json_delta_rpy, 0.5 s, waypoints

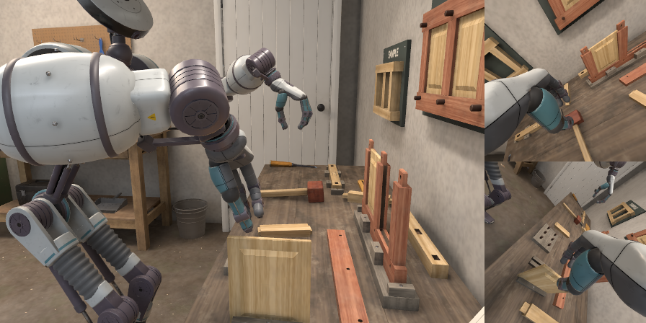R 605 -442 228, 31 0 -95, 1 100 1, 36, tips 21 30 153, 34 86 155, 9 86 154. L 653 259 308, 2 -1 -100, -100 2 -2, 36, tips 21 -30 153, 34 -86 154, 9 -86 154. Base. Camera 709 -1045 466, -18 96 -22, 98 18 -2

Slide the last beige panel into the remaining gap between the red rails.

{"right": {"position": {"x": 2.0, "y": 0.4, "z": -6.0}, "rotation": {"roll": -0.4, "pitch": 0.2, "yaw": 0.2}, "thumb": {"thumb_x": 0.1, "thumb_y": -0.3, "thumb_z": 0.0}, "index": {"index_x": 0.0, "index_y": 0.2, "index_z": 0.0}, "middle": {"middle_x": 0.8, "middle_y": 0.0, "middle_z": 0.2}}, "left": {"position": {"x": -2.9, "y": 38.1, "z": 0.0}, "rotation": {"roll": 1.2, "pitch": -0.5, "yaw": 0.0}, "grip": 0.29, "thumb": {"thumb_x": 0.2, "thumb_y": -0.3, "thumb_z": -0.4}, "index": {"index_x": -0.1, "index_y": -0.2, "index_z": -0.1}}, "base": {"forward": 0.1, "left": 0.2, "turn_left": 0.0}}
